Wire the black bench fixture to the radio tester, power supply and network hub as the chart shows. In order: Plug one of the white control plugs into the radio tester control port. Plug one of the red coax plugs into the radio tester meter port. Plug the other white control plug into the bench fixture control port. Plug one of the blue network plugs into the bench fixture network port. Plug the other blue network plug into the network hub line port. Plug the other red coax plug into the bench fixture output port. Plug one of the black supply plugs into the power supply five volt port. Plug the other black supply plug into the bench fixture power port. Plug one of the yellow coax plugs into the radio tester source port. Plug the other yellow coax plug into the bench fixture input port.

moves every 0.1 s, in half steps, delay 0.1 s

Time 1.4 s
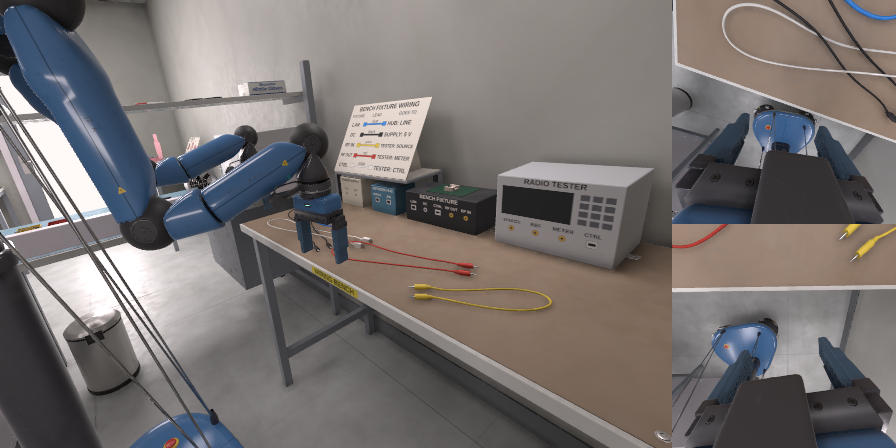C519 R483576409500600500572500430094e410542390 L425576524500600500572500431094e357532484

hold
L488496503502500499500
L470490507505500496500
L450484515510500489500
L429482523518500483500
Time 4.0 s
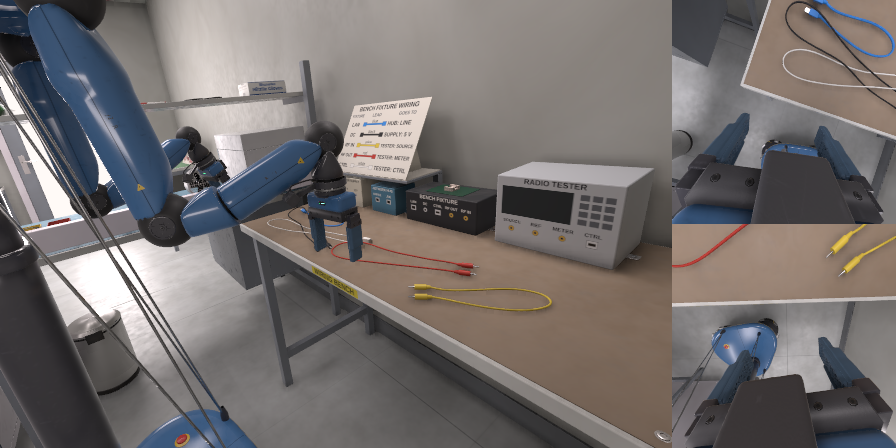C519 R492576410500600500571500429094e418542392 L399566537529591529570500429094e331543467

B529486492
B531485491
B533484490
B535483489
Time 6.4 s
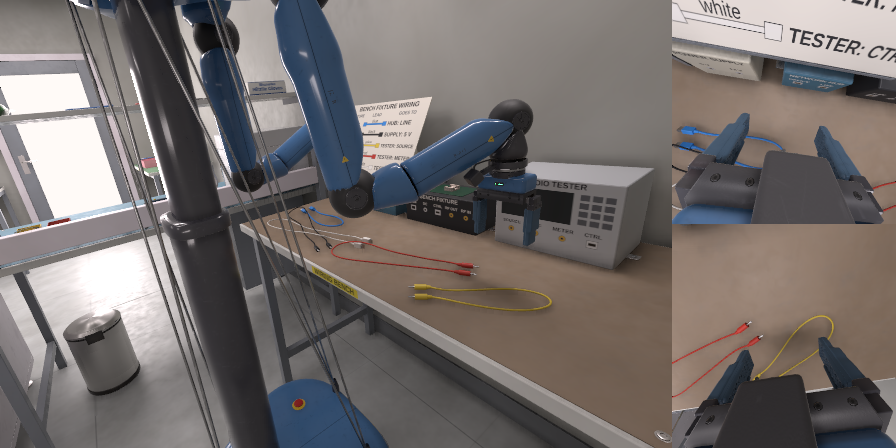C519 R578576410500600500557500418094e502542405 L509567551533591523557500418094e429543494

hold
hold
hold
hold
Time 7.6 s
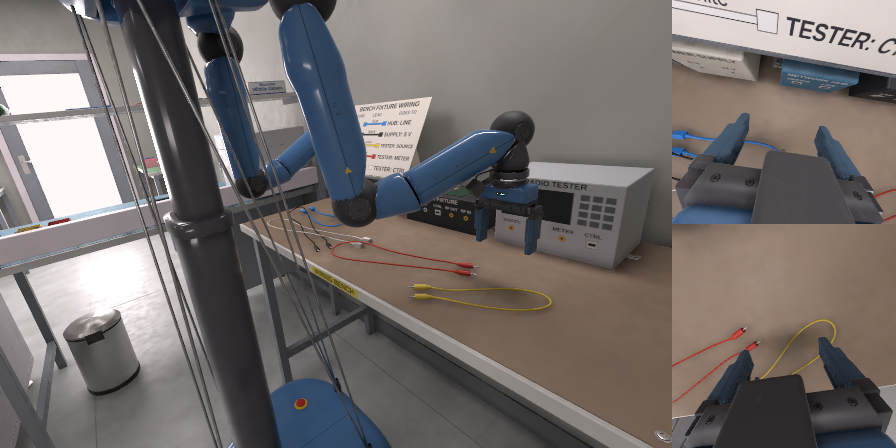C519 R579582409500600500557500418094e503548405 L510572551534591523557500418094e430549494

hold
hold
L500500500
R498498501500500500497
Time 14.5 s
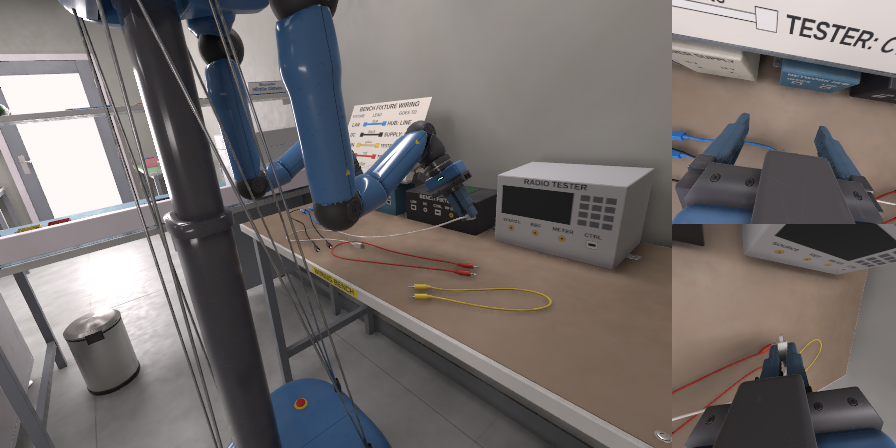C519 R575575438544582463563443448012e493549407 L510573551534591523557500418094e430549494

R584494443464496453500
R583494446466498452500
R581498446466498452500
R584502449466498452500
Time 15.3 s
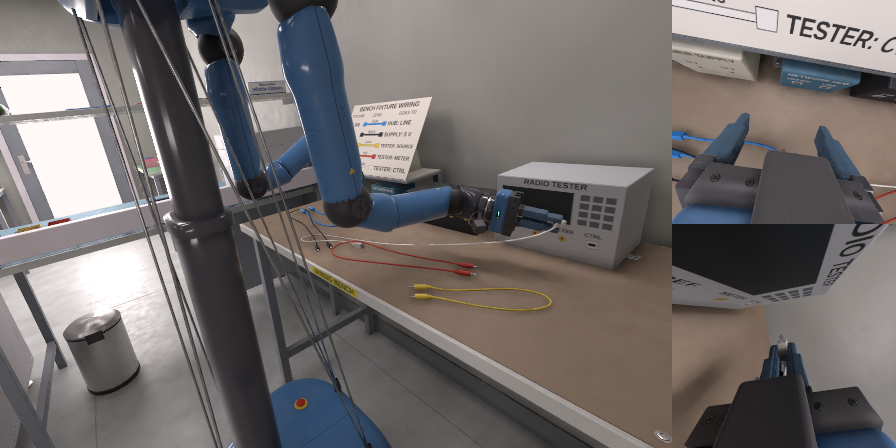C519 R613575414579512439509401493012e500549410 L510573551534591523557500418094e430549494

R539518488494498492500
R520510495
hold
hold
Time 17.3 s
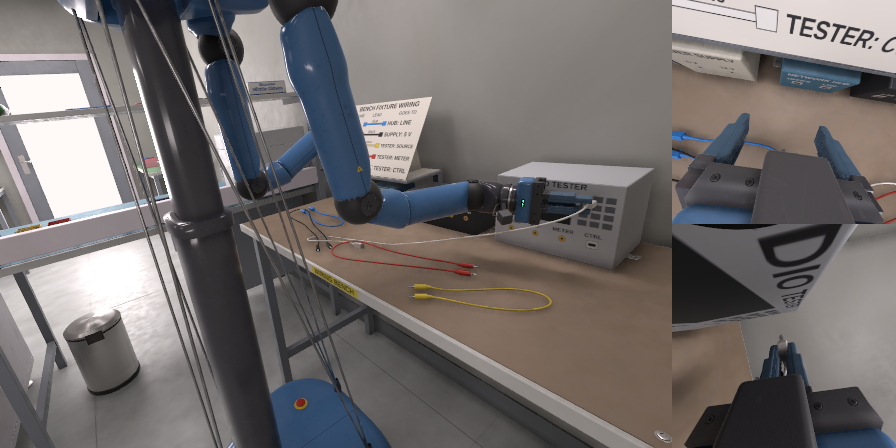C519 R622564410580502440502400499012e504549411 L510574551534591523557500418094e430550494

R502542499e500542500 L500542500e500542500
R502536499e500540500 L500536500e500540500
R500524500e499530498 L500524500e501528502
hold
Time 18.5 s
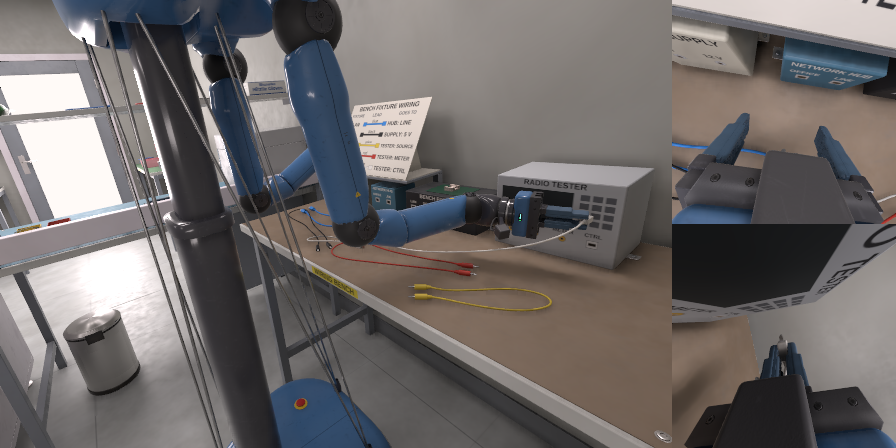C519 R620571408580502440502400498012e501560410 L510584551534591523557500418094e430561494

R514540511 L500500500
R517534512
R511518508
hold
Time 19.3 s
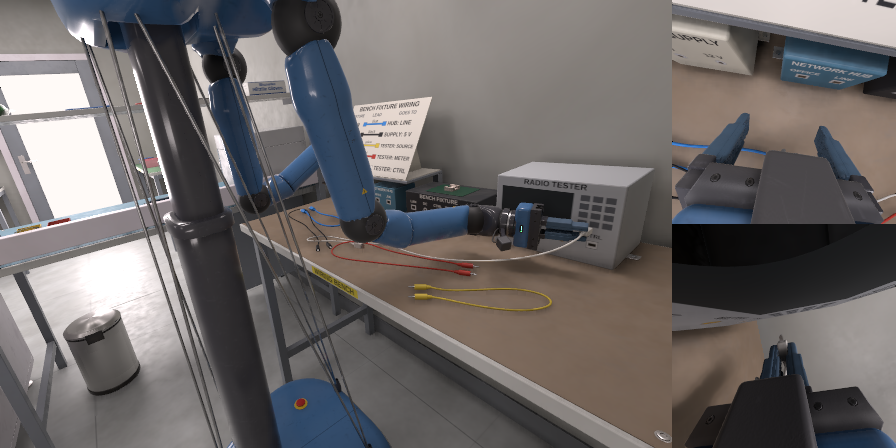C519 R622579411580502440501400499012e506559412 L510584551534591523557500418094e430561494

hold
hold
hold
R504516503
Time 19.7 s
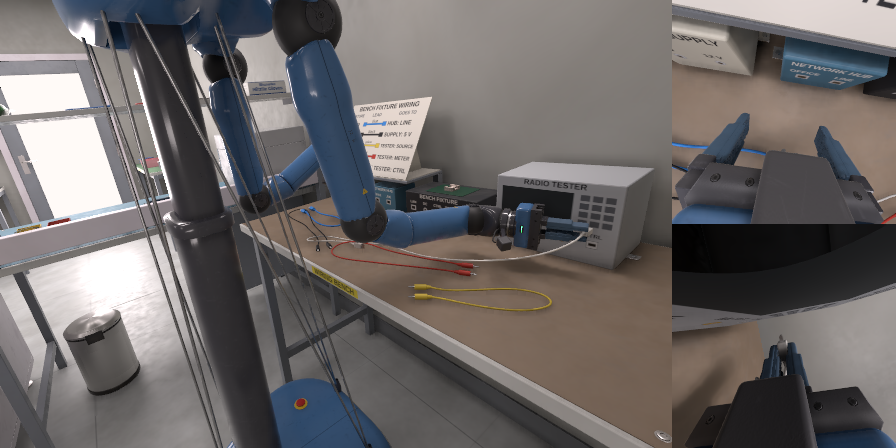C519 R623579411580502440501400499012e506559412 L510584551534591523557500418094e430561494

R510534506
R516542510
R516544510
R516534510
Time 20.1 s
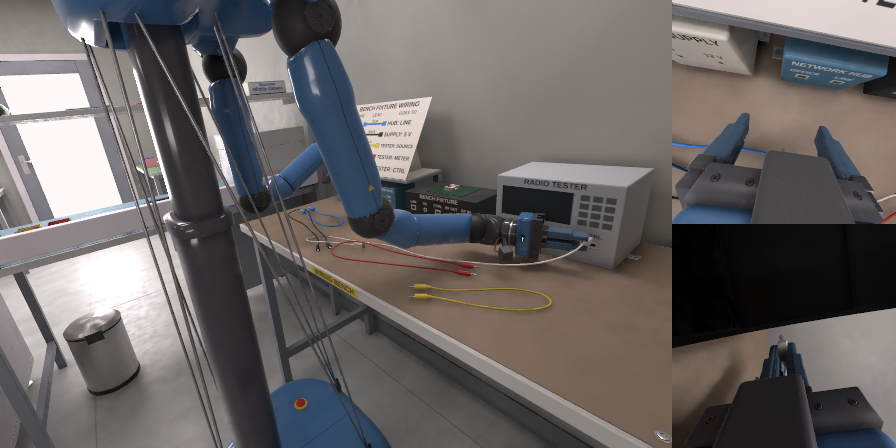C519 R625587412580501440501400499012e510558414 L510584551534591523557500418094e430561494

R516520510
R514510511
R514502511
R515498513502498499500
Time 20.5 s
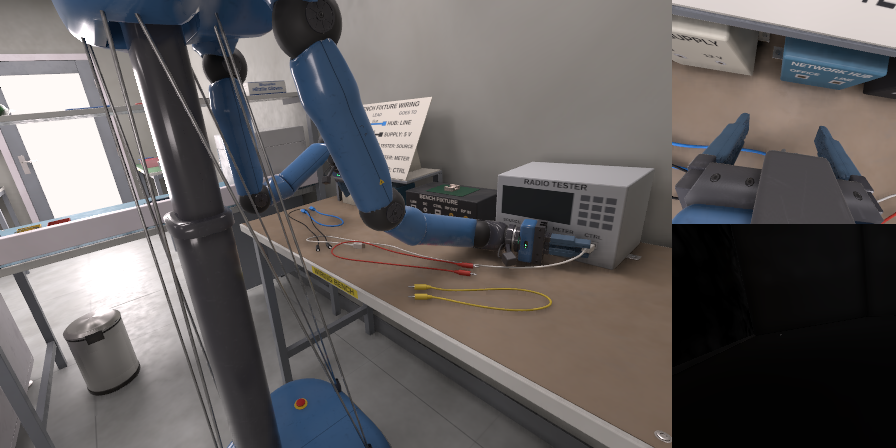C519 R628591414580501440501400499012e516556417 L510584551534591523557500418094e430561494

R520498515
R524498518
R526498518
R522498514
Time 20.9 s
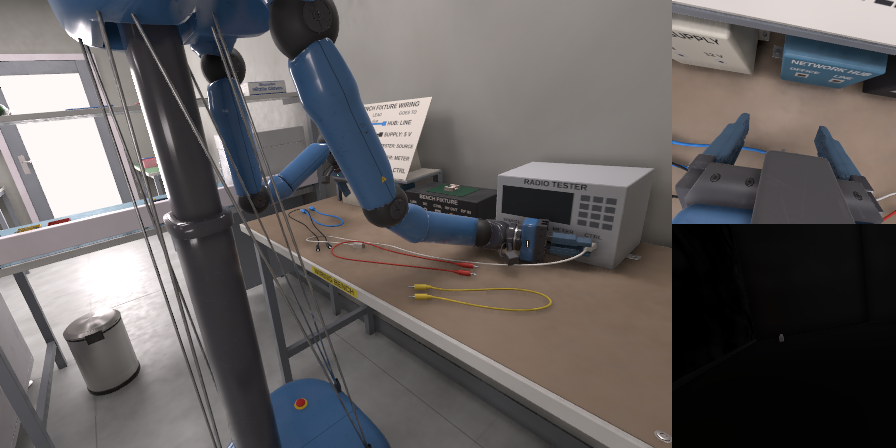C519 R630591416581502441501400498012e519554419 L509584550534591523557500417094e430561494

R519498513
R509498505
R498498496
R496498497
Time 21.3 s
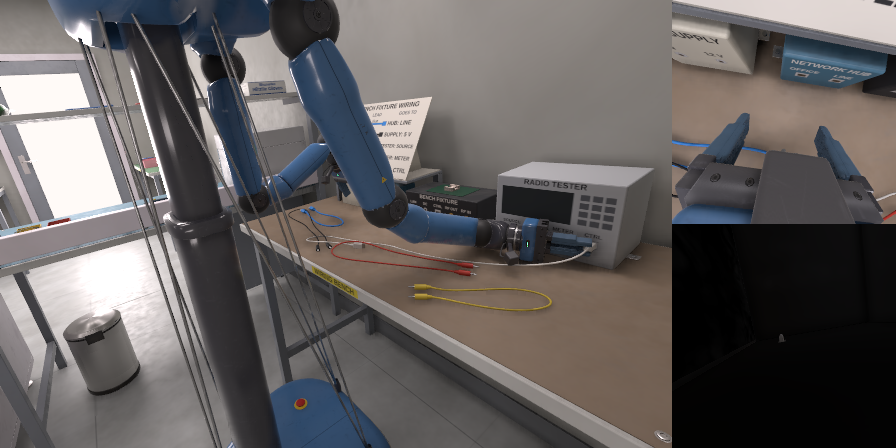C519 R630591416581502441501400498012e519555419 L510584550534591523557500418094e430561494

hold
hold
R497498499500500500500 B500500500
hold
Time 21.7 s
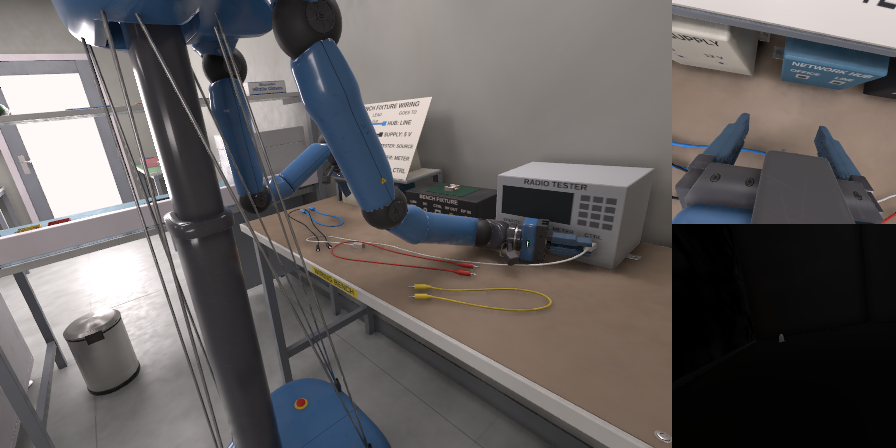C519 R630591416581502441501400498012e518555418 L510584551534591523557500418094e430561494

R498498501
hold
hold
hold
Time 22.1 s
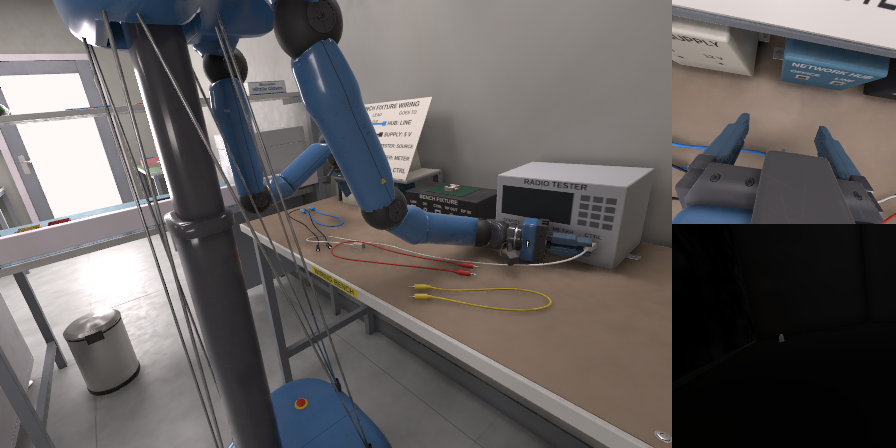C519 R630591416581502441501400498012e517555418 L510584551534591523557500418094e430561494

hold
hold
R497498499500500500512
hold
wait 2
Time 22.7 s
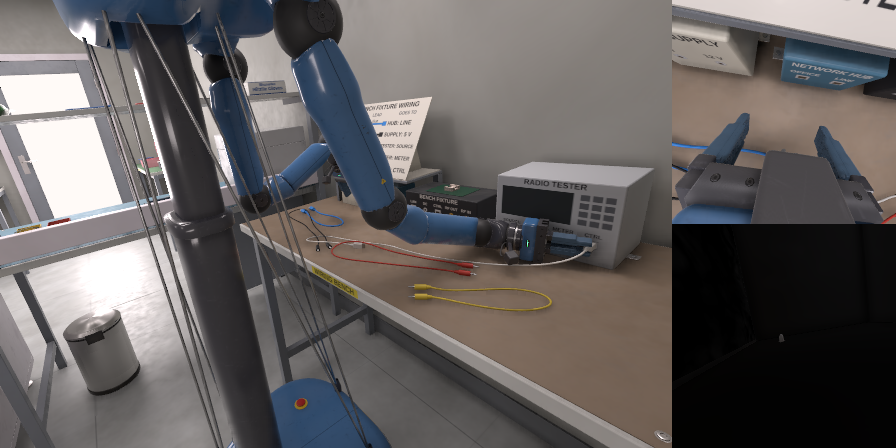C519 R630591416581502441501400498020e517555418 L510584551534591523557500418094e430561494

hold
R496500502505502502500
R490500507513502509500
R476494516520500515500
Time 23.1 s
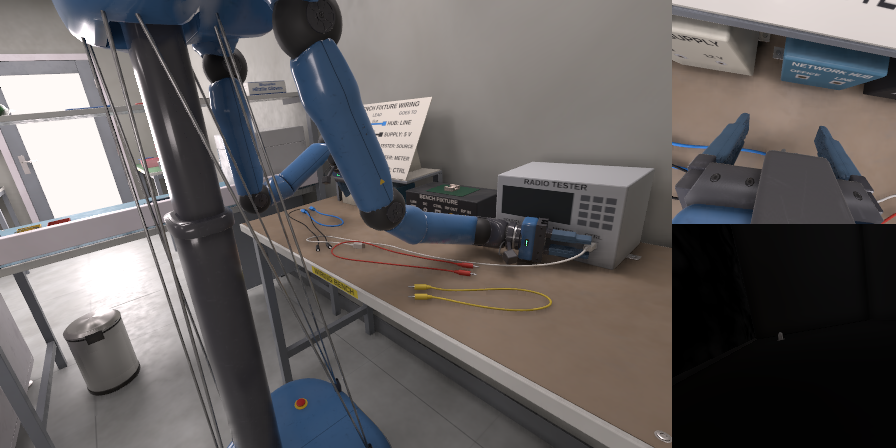C519 R629591416580505440503400495024e517555418 L510584551534591523557500418094e430561494

R458482524525500515500
R445468519536504510500
R441458510546508503500
R443462505551512500500
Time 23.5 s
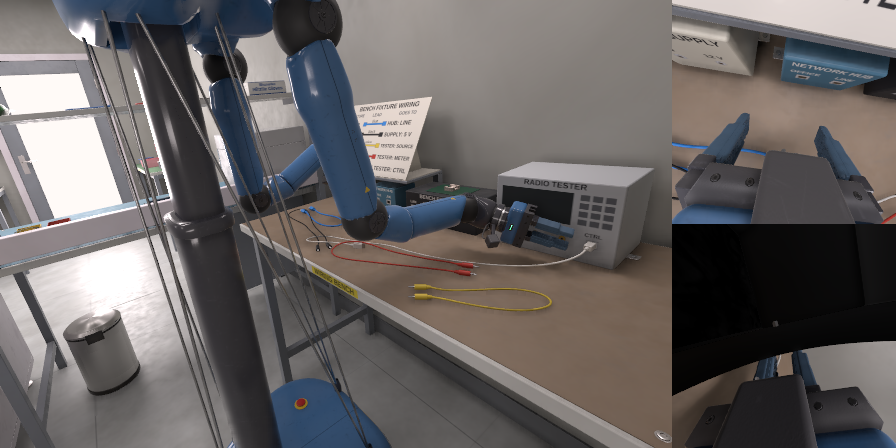C519 R619586420578527443512405471024e506559414 L510584551534591523557500418094e430561494

R446474503555516500500
R450482506555520500500
R451488508552524502500
R451492510552526502500
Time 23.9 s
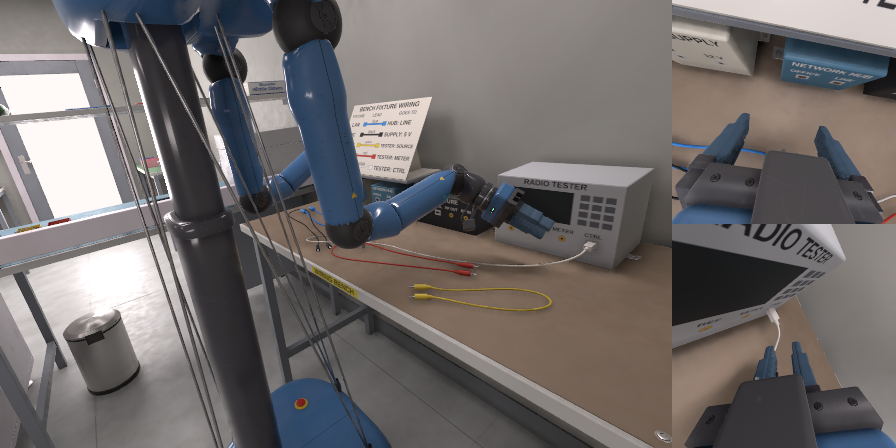C519 R607580421571550450506425434024e498560409 L510584551534591523557500418094e430561494

R449496509552528502500
R447498510548530504500
R448500511547532506500
R446506512548534508500
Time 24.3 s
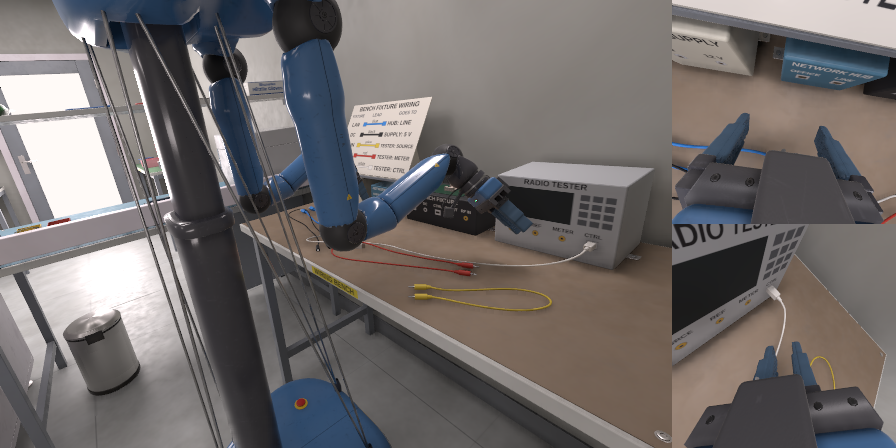C519 R595579424559570460492455411024e495560407 L510584551534591523557500418094e430561494

R446508512546536509500
R442512514543538511500
R436518515542540513500
R433526516537538513500
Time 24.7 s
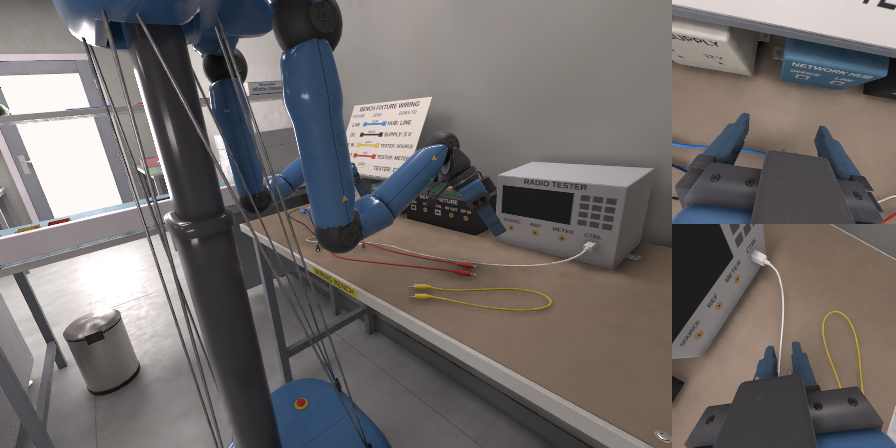C519 R582581427544585473469486406024e493561406 L510584551534591523557500418094e430561494

R430536515527532511500
R440542513518522509500
R460536508
R479524503503502501500
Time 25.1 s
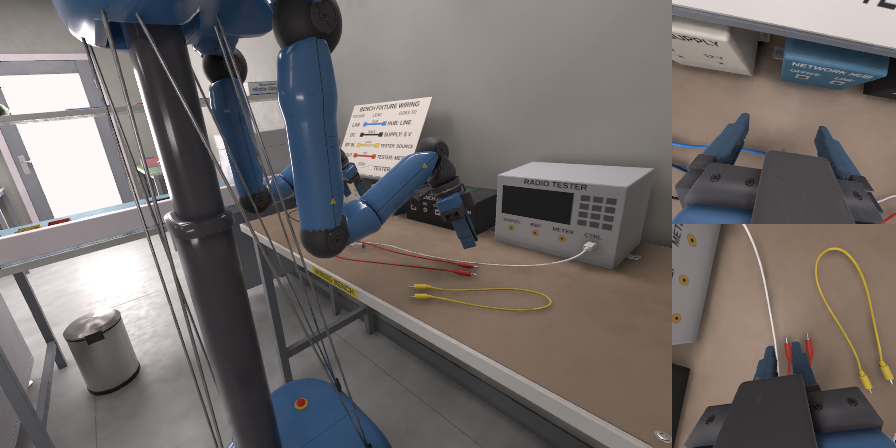C519 R568589430533593482451500413024e486561402 L510584551534591523557500418094e430561494

R494510501
hold
hold
R500502500500500500495
R500518500
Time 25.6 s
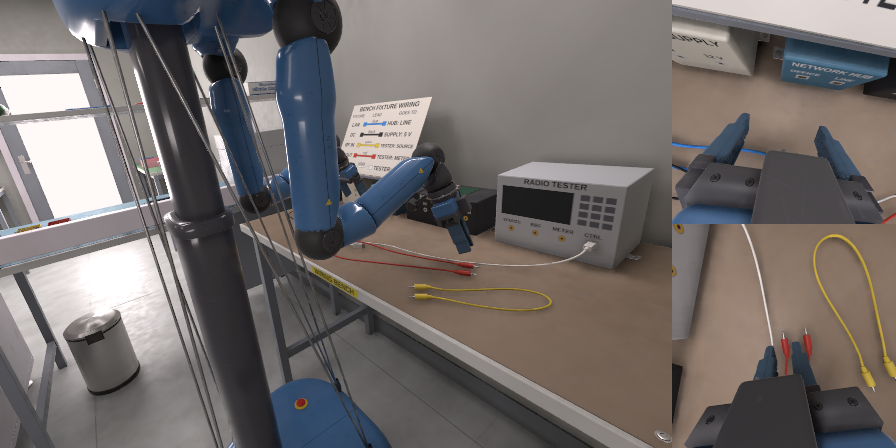C519 R567591430533593482451501413024e483560400 L510584551534591523557500418094e430561494

R500534500498500501494
R500538500
R500534500
R498528501
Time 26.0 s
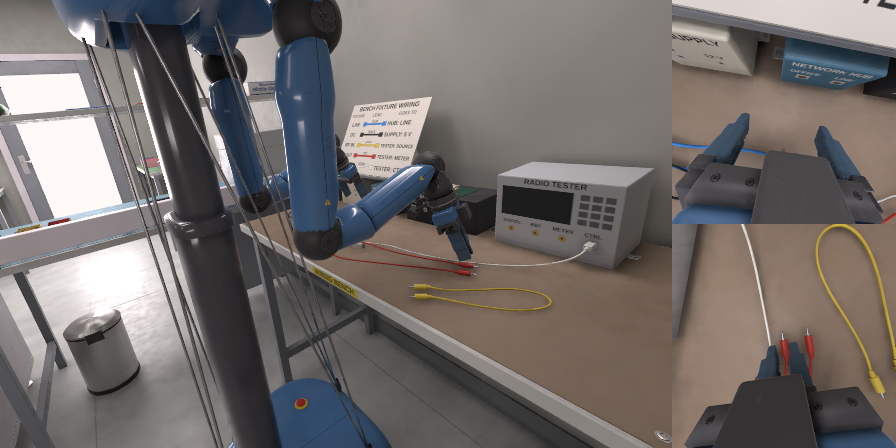C519 R567597430532593481450500413018e482560399 L510584551534591523557500418094e430561494

R498522501
R500512500
hold
R500502500500502500482
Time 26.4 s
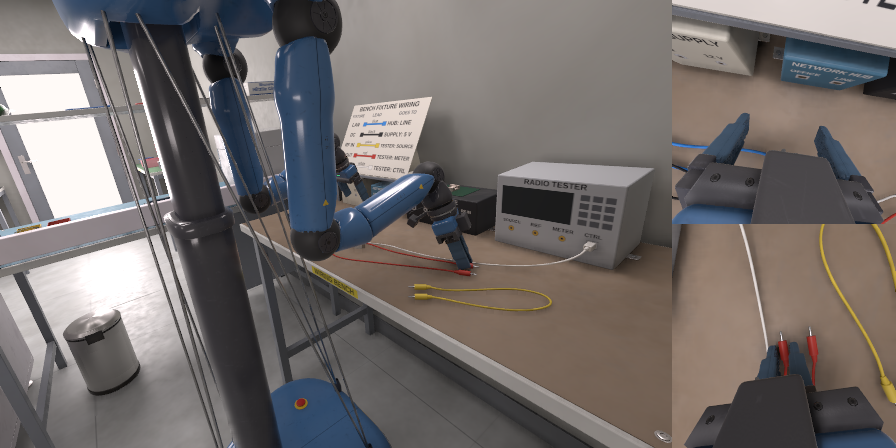C519 R567602431532593481451500413018e481560399 L510584551534591523557500418094e430561494

hold
hold
hold
hold
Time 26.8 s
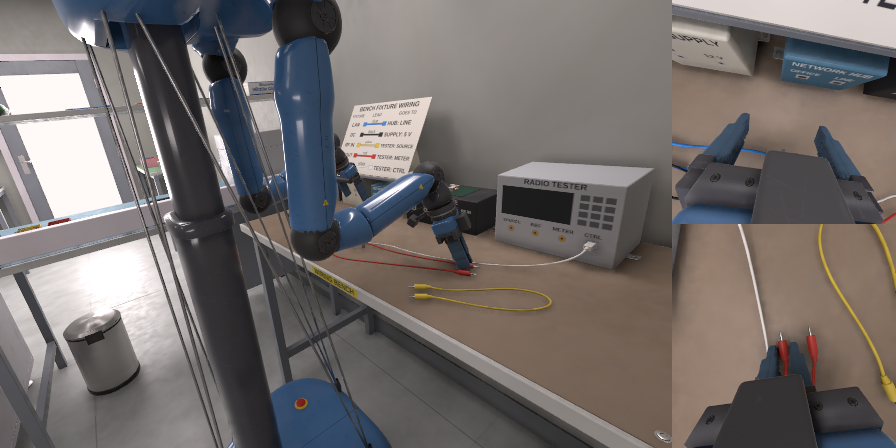C519 R567602431532593481450500414015e481560399 L510584551534591523557500418094e430561494

hold
hold
hold
R499480498
R502456499500498500500
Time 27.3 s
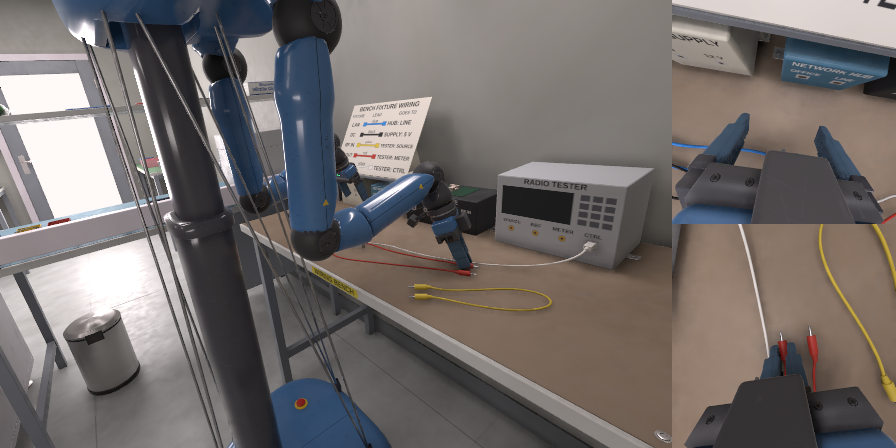C519 R567602431532593481450500414011e481560399 L510584551534591523557500418094e430561494

R508434498500496500500
R514424496499492503500
R531434490500476504500
R548448484501458506500
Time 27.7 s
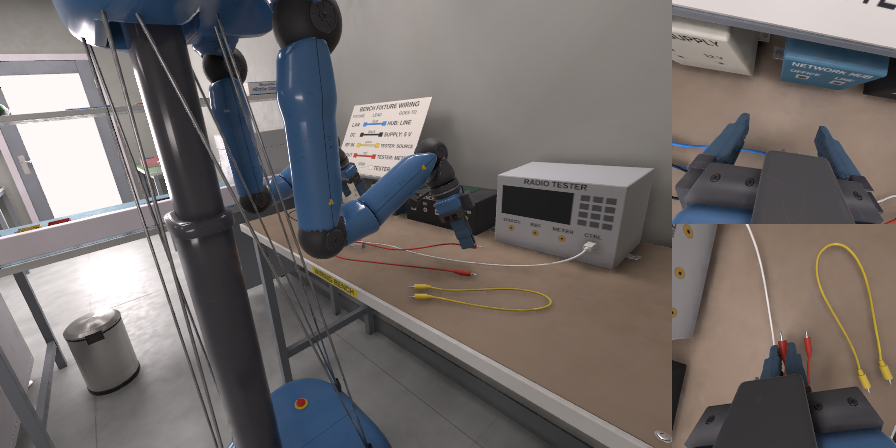C519 R569587430533593484456500410011e485560401 L510584551534591523557500418094e430561494

R555464481501448506500
R557478480501446506500
R556488482500444504500
R557492484500442500500
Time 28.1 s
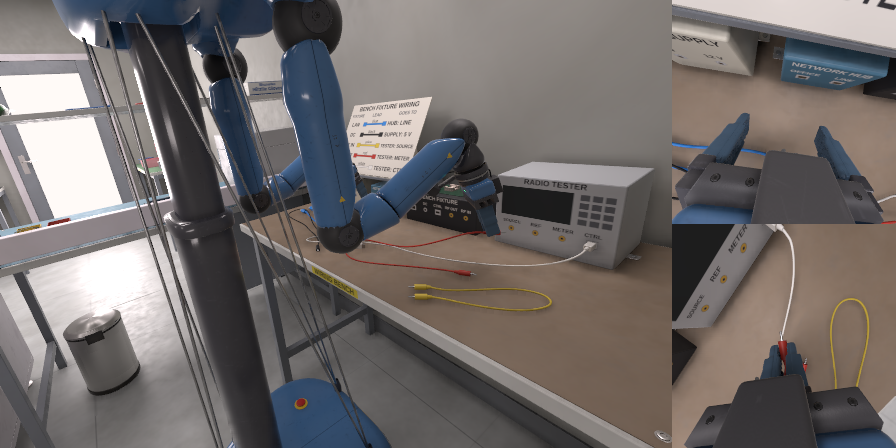C519 R581580426531595497494499400011e494561405 L510584551534591523557500418094e430561494

R558500486501442497500
R560506487503444496500
R568514490502444495500
R574524494503446492500
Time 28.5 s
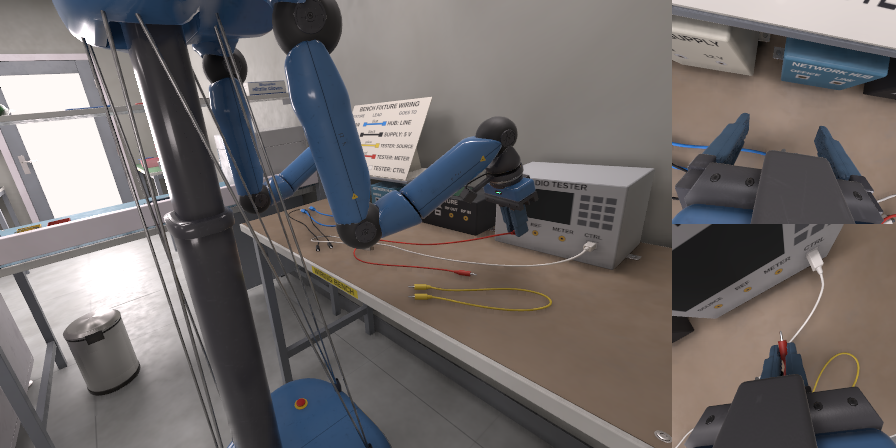C519 R595581423531594513538500407011e504560406 L510584551534591523557500418094e430561494

R578534501503462492500
R576540506502482495500
R558534510501494497500
R537524509
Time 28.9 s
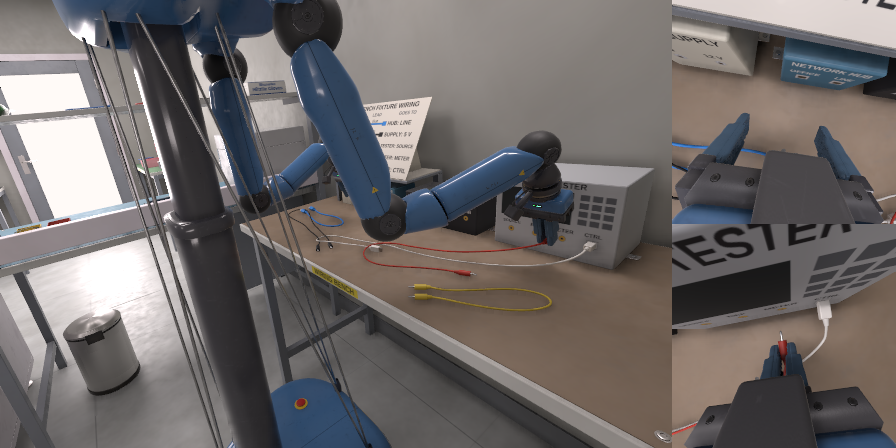C519 R612589424530593522559500419011e516557406 L510584551534591523557500418094e430561494

R516512506
R504502503
hold
hold
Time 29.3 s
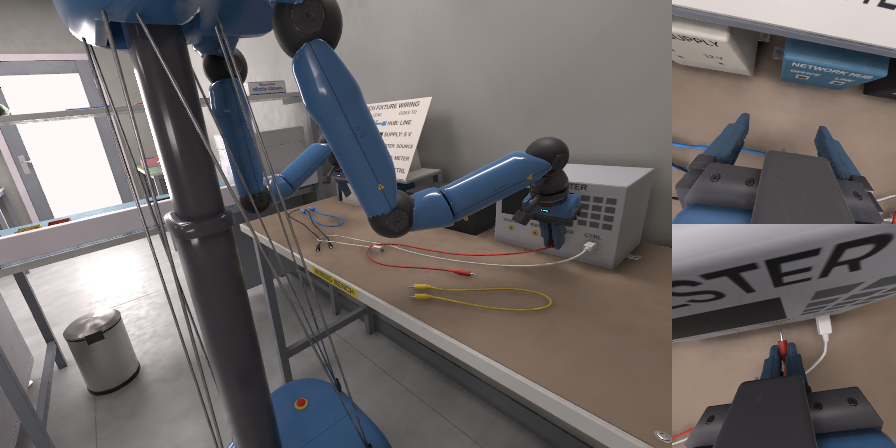C519 R615591425531593522559500419011e520555406 L510584551534591523557500418094e430561494

hold
hold
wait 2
R504500505
R511500508500498500500
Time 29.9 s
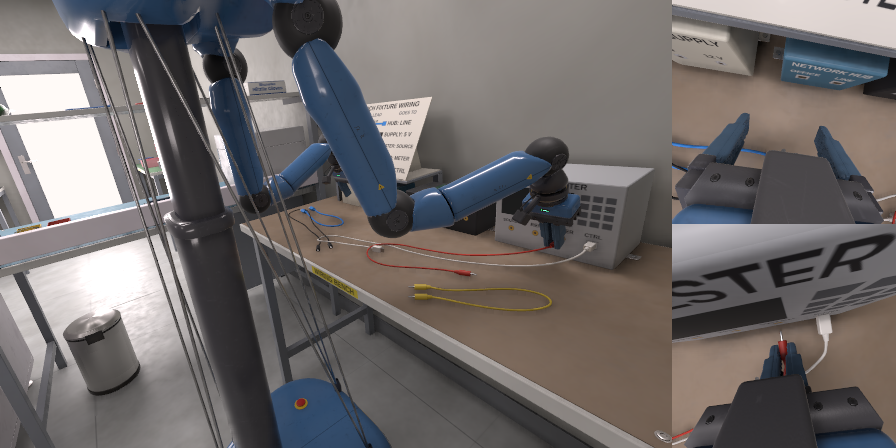C519 R615591425530593522559500419011e520555406 L510584551534591523557500418094e430561494

R514500511
R514498511
R513498509
R516500510500500500500
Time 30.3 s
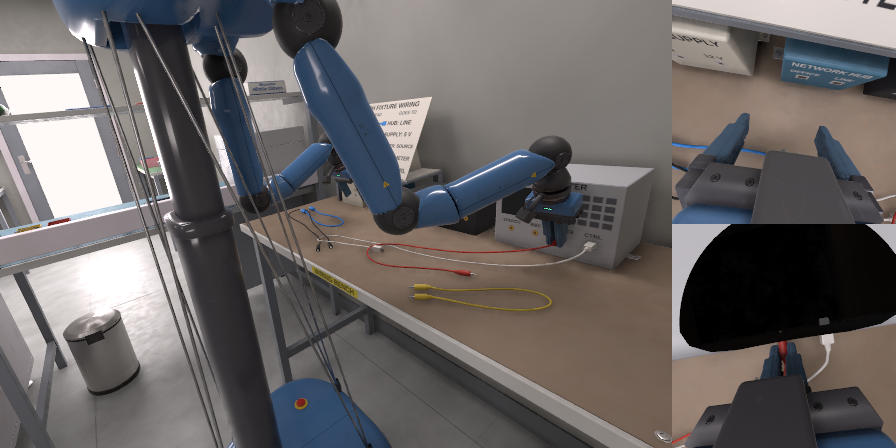C519 R618591427530593522559500419011e522554407 L510584551534591523557500418094e430561494

R517500512
R517500512
R522500514
R526500517
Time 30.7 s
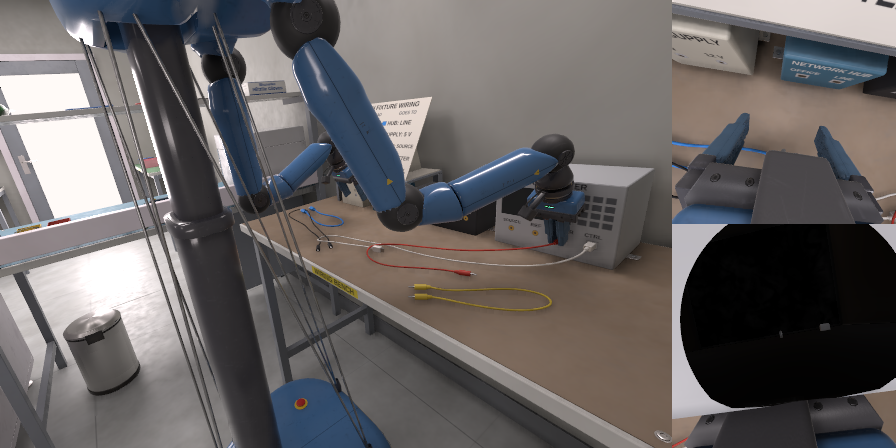C519 R620591428529593521559500419011e525553408 L510584551534591523557500418094e430561494

hold
hold
R508500503
R498502496
